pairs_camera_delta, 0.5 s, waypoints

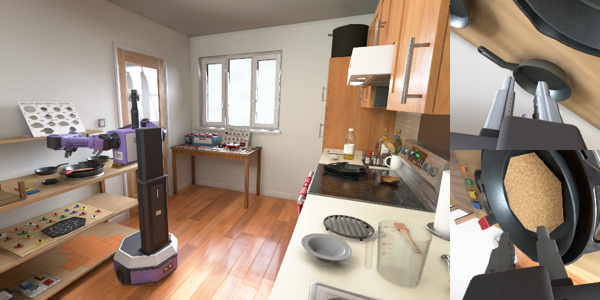R -1096 35 2059, -33 77 -55, 28 63 72, 28. L -1292 44 1998, -53 71 46, -11 48 -87, 25. Base. Camera 574, 0 -98 -19

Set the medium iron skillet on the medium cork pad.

R: position x=-21 y=-51 z=+173 rotation rx=+2.5 ry=+2.0 rz=+0.9 grip=-3 | L: position x=+38 y=-4 z=+127 | base forward=+0 left=+0 turn_left=+0.0
